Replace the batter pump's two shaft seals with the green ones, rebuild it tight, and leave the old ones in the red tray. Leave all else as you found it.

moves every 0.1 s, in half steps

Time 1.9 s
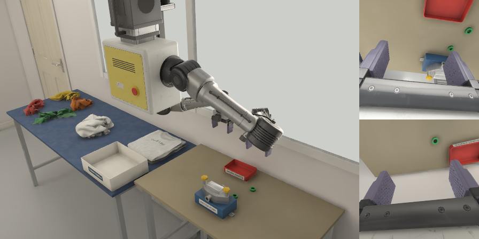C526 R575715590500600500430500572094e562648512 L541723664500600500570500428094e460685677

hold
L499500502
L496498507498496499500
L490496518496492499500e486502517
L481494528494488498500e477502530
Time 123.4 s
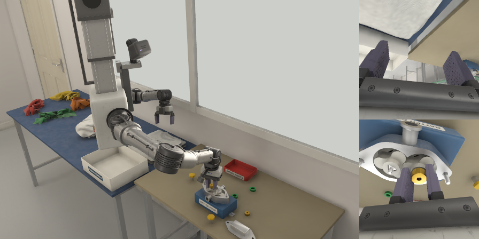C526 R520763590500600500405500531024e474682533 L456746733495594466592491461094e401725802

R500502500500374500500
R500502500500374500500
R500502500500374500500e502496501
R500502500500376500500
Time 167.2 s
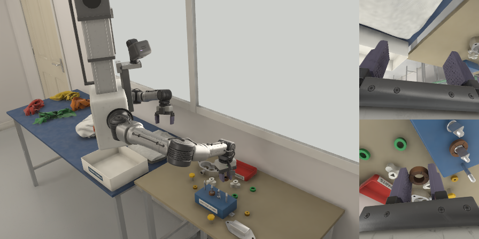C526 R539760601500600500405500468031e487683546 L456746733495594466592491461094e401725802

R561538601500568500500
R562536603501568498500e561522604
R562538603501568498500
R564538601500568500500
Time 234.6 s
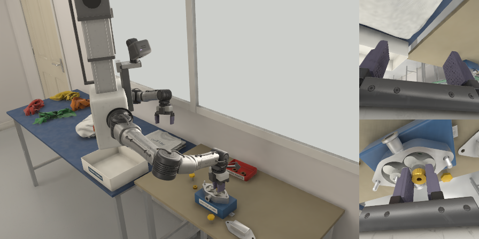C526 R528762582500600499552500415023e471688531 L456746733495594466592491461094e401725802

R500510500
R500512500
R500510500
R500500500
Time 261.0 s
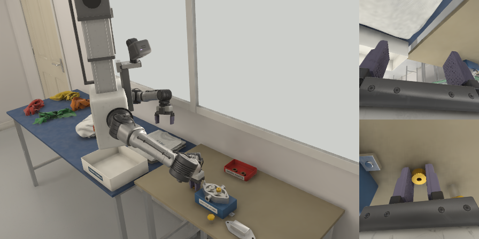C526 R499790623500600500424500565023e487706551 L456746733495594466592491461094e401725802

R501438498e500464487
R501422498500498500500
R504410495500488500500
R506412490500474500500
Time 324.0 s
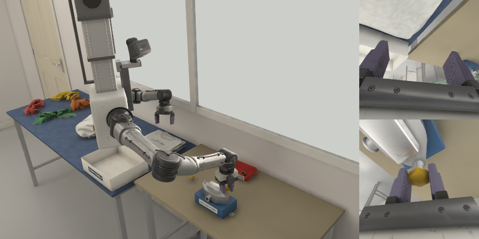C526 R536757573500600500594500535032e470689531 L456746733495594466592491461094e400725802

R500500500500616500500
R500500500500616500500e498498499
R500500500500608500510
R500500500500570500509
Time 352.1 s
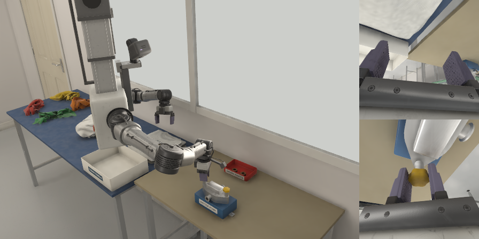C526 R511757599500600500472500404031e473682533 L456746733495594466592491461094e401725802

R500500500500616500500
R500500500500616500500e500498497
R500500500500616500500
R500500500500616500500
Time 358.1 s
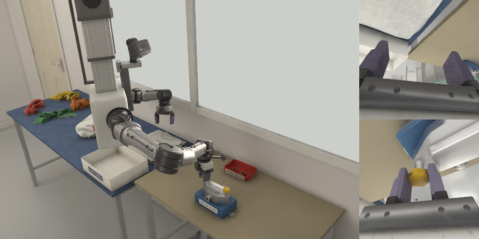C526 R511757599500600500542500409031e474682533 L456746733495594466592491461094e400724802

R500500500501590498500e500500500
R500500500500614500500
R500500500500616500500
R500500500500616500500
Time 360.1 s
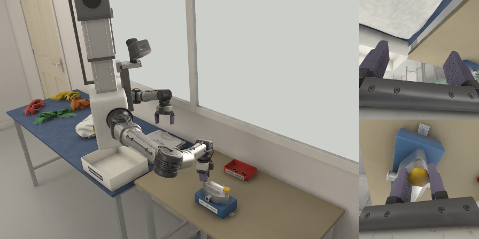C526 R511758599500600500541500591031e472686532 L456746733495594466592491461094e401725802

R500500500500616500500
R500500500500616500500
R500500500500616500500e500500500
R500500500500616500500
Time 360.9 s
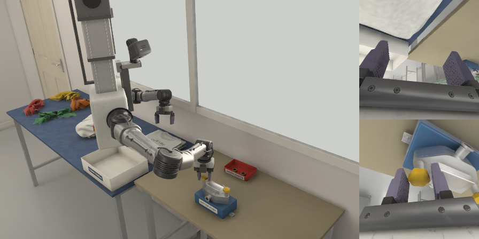C526 R511758599500600500598500480040e472687532 L456746733495594466592491461094e401725802

hold
hold
R500500500500450500500
R500500500500400500500e503494503
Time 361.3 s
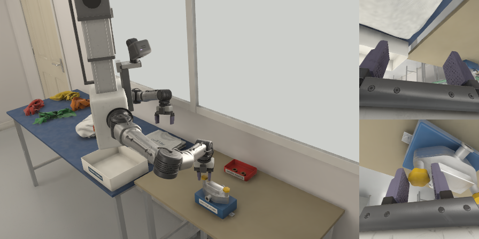C526 R511758599500600500600500491040e472687532 L456746733495594466592491461094e401725802

R500500500500376500500
R500500500500374500500
R500500500500374500500
R500500500500374500500e501492498
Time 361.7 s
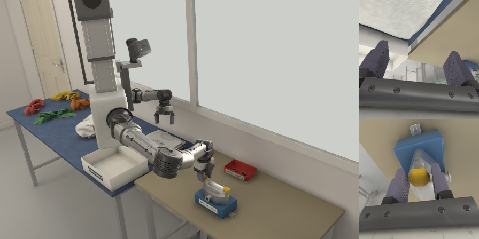C526 R511758599500600500570500572040e472686532 L456746733495594466592491461094e400725802

R500500500500374500500
R500498500500374500500
R500498500500376500500
R500502500500376500500e505492504
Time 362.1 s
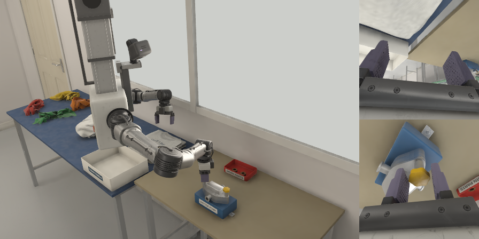C526 R511757599500600500488500599040e472686532 L456746733495594466592491461094e401725802

R500502500500374500500
R500500500500374500500
R500500500500374500500
R500500500500374500500e503496503
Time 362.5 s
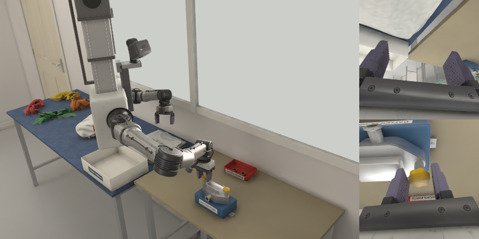C526 R511758599500600500415500553040e473685532 L456746733495594466592491461094e401725802

R500500500500374500500
R500498500498374499500
R500500500498376499500e504492501
R500500500500376500500
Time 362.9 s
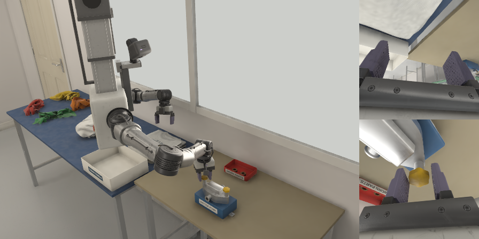C526 R511758599500600500405500468040e473684532 L456746733495594466592491461094e401725802

R500500500500374500500
R500500500500374500500
R500500500500374500500e503496500
R500500500500374500500
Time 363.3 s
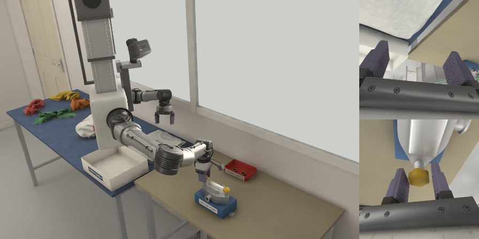C526 R511758599500600500465500406040e473683533 L456746733495594466592491461094e401725802

R500500500500374500500
R500500500500384500480e504496501
R500500500500424500500
hold
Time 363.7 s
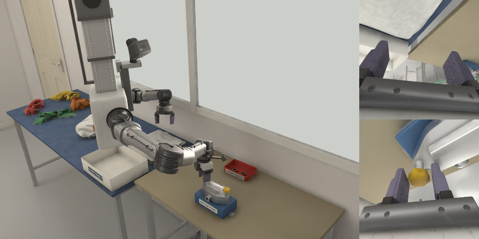C526 R511757599500600500540500408040e474682533 L456746733495594466592491461094e400724802

hold
R500500500500500500500
hold
hold
hold
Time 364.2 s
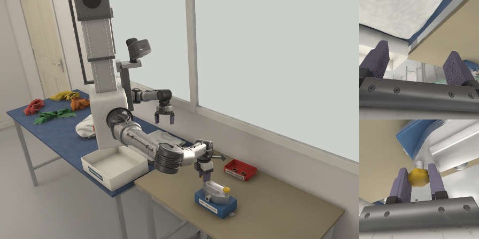C526 R511758599500600500542500409031e474682533 L456746733495594466592491461094e400725802

R500500500500550500500
R500500500500598500500
R500500500500624500500e500502500
R500500500500626500500
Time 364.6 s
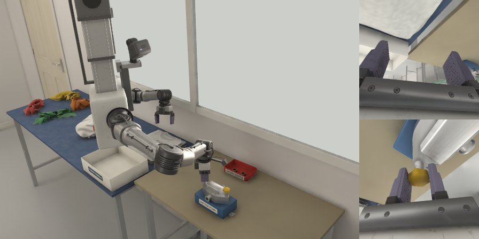C526 R511758599500600500499500400031e473683533 L456746733495594466592491461094e400724802

R500500500500626500500
R500500500500626500500e500502497
R500500500500626500500
R500500500500626500500
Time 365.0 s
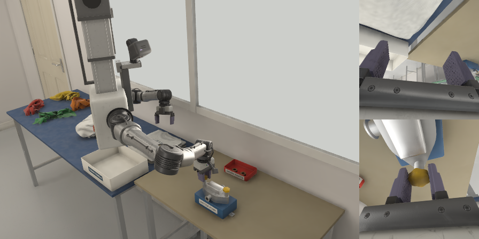C526 R511758599500600500415500447031e473683533 L456746733495594466592491461094e401725802

R500500500500626500500
R500500500500624500500e500502500
R500500500500624500500
R500500500500626500500
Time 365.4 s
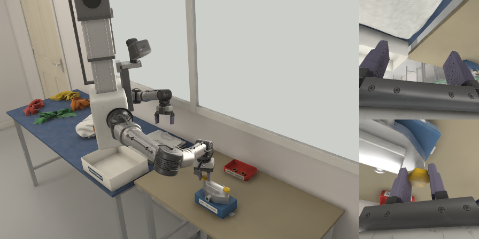C526 R511758599500600500405500532031e473684532 L456746733495594466592491461094e401725802

R500500500500626500500e502500501
R500500500500626500500
R500500500500626500500
R500500500500626500500
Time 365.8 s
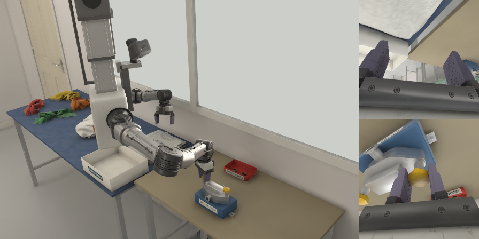C526 R511758599500600500465500594031e473685532 L456746733495594466592491461094e401725802

R500500500500626500500e500502500
R500500500500626500500
R500500500500626500500
R500500500500626500500
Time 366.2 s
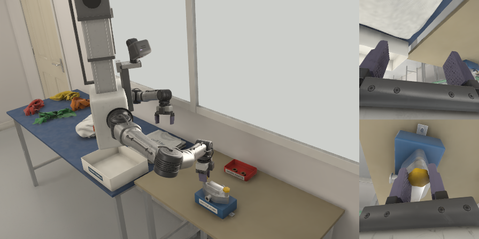C526 R511758599500600500551500586031e472686532 L456746733495594466592491461094e401725802

R500500500500626500500e500500500
R500500500500626500500
R500500500500624500500
R500500500500616500510
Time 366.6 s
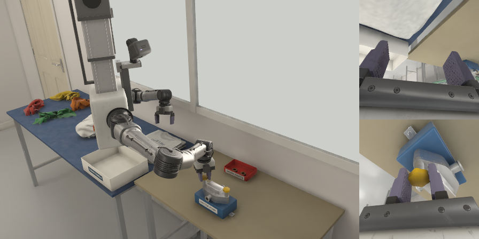C526 R511758599500600500597500525031e472687532 L456746733495594466592491461094e401725802

R500500500500576500509
R500500500500532500500
hold
hold
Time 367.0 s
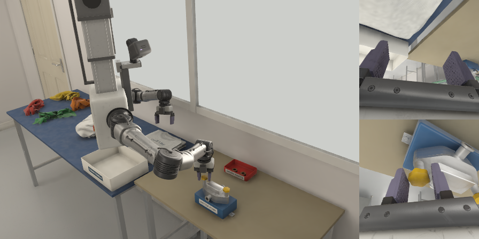C526 R511758599500600500598500481040e472687532 L456746733495594466592491461094e401725802

hold
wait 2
R500500500500452500500e503494503
R500500500500404500500
R500498500500378500500
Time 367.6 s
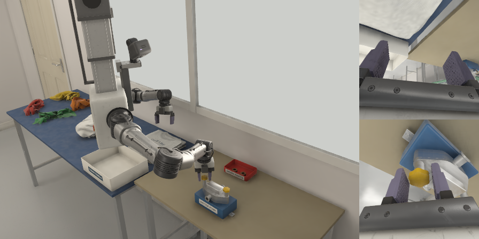C526 R511758599500600500600500502040e472687532 L456746733495594466592491461094e400724802

R500500500500378500500e503496503
R500500500500378500500
R501500498500378500500
R500500500500376500500e500494497
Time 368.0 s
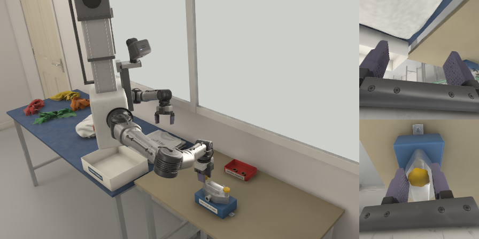C526 R511758599500600500554500584040e472686532 L456746733495594466592491461094e400725802

R500500500500376500500
R500500500500376500500
R500500500500378500500e503494503
R500500500500378500500
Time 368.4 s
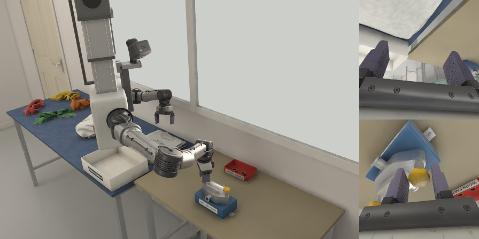C526 R511758599500600500471500596040e473685532 L456746733495594466592491461094e401725802

R500498500500378500500
R500500500500376500500
R500500500500376500500e503490500
R500500500500378500500
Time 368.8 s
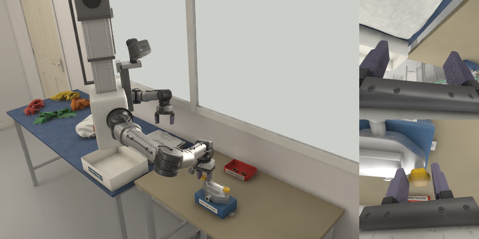C526 R511758599500600500408500539040e473684532 L456746733495594466592491461094e401725802

R500500500500378500500
R500500500500378500500
R500500500500378500500e503492500
R500500500500378500500
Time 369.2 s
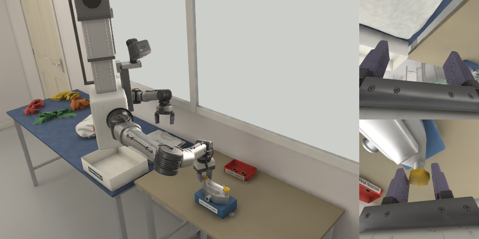C526 R511758599500600500406500465040e473683533 L456746733495594466592491461094e401725802

R502500501500376500500
R500500500500376500500
R500500500501384498480
R500500500501426498500e501496498
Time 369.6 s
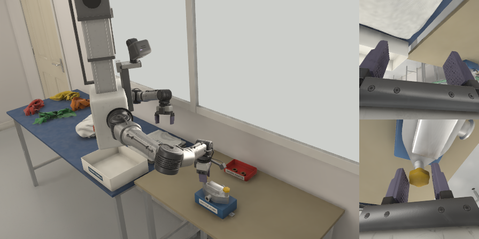C526 R511758599500600500476500403040e473683533 L456746733495594466592491461094e401725802

R500500500500470500500
hold
hold
hold
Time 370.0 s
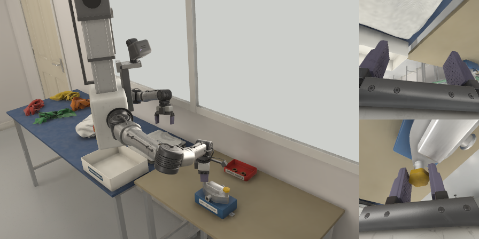C526 R511758599500600500489500401032e473683533 L456746733495594466592491461094e401725802

hold
hold
R500500500500548500500
R500500500500596500500
R500500500500622500500e500502500
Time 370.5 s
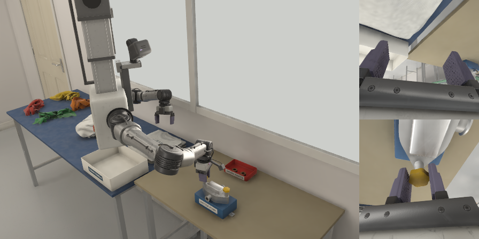C526 R511758599500600500448500414032e473683533 L456746733495594466592491461094e401725802

R500500500500622500500
R500500500500622500500
R500500500500624500500
R500500500500624500500e502502501
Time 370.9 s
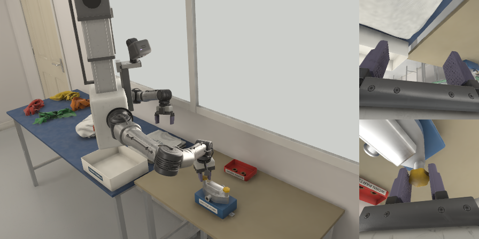C526 R511758599500600500404500474032e473684532 L456746733495594466592491461094e400725802

R500500500500622500500
R500500500500622500500
R500500500500622500500e500502500
R500500500500624500500
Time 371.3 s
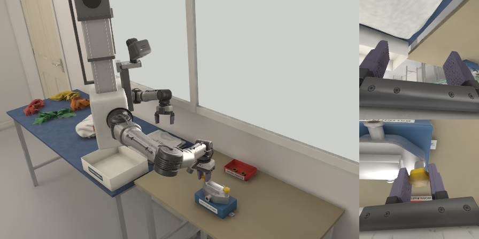C526 R511758599500600500424500565032e473685532 L456746733495594466592491461094e401725802

R500500500500624500500
R500500500500622500500
R500500500500622500500e502500501
R500500500500624500500
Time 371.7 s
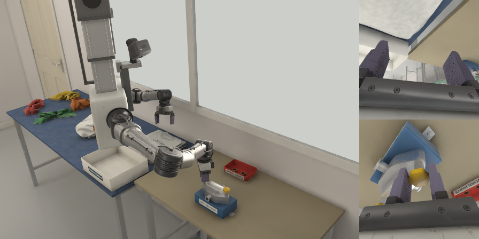C526 R511758599500600500501500600032e473685532 L456746733495594466592491461094e400725802

R500500500500618500500
R500500500500586500500
R500500500500554500500
R500500500500536500500
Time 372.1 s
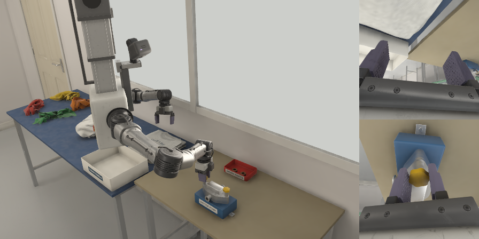C526 R511758599500600500553500585032e473686532 L456746733495594466592491461094e401725802

R500500500501532498500
R500500500500532500500
R500500500500532500500e500494497
R500500500500526500500
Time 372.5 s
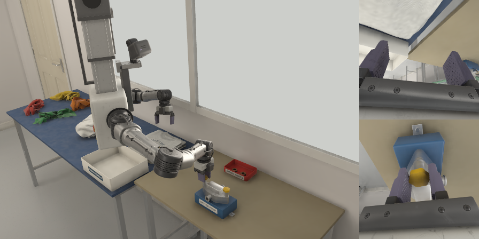C526 R511758599500600500569500573032e472686532 L456746733495594466592491461094e401725802

R501500498500518500500
R500500500500514500500
R500500500500512500500
R500500500500512500500
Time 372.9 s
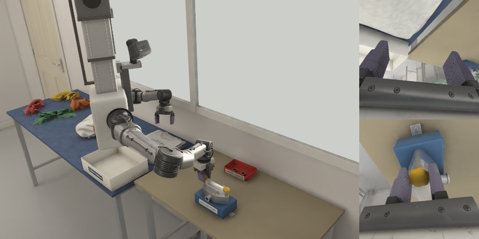C526 R511758599500600500574500567031e473686532 L456746733495594466592491461094e401725802

R500500500500512500500
R500500500500500500500
hold
hold
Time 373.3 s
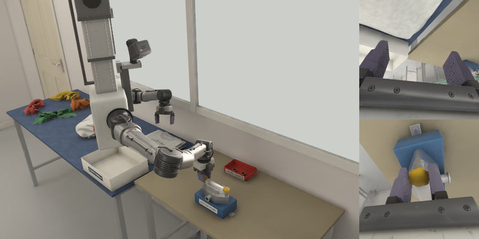C526 R511758599500600500576500565031e472686532 L456746733495594466592491461094e401725802

hold
hold
R500500500500498500510
R500500500500498500509
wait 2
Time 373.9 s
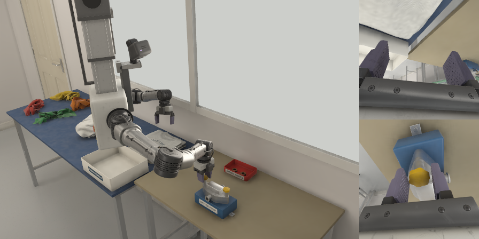C526 R511758599500600500575500566040e473686532 L456746733495594466592491461094e401725802

hold
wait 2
R500486500
R500470500
R502446501
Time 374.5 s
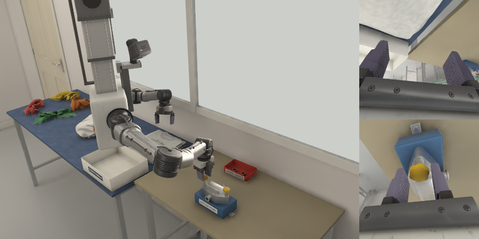C526 R511754599500600500575500566040e472685532 L456746733495594466592491461094e401725802

R502432507500500500530
R507432529
R514442554
R520458575e556478548
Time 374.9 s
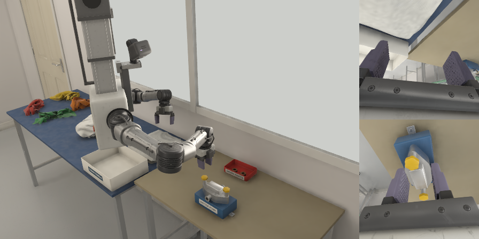C526 R513742605500600500575500566040e475682534 L456746733495594466592491461094e401725802

R524470583e564482560
R524478583e564484567
R522482579e556488564
R516486561e541492551
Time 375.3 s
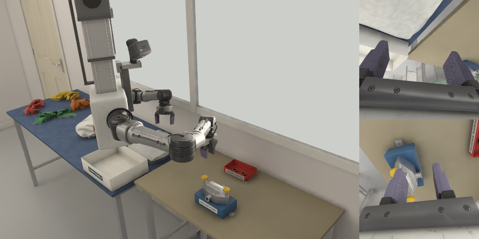C526 R518736623500600500575500566049e487679547 L456746733495594466592491461094e401725802

R510488540e526490535
R504496520e511496515
hold
hold
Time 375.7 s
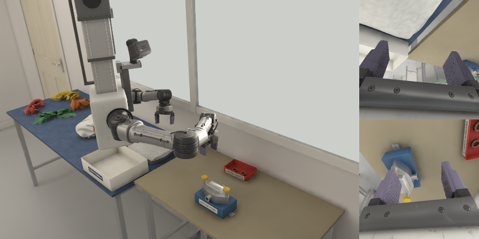C526 R519735627500600500575500566070e491677551 L456746733495594466592491461094e401725802

hold
hold
hold
hold
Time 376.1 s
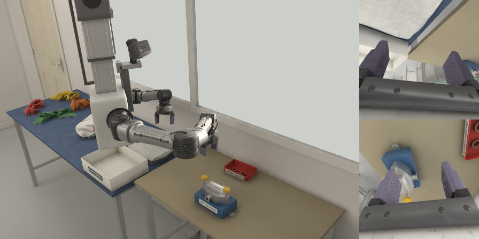C526 R519735627500600500575500566070e491678551 L456746733495594466592491461094e401725802

hold
hold
hold
hold
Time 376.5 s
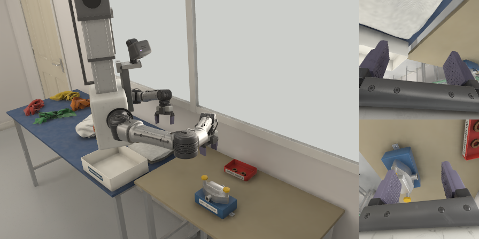C526 R519735627500600500575500566070e491678551 L456746733495594466592491461094e401725802

done
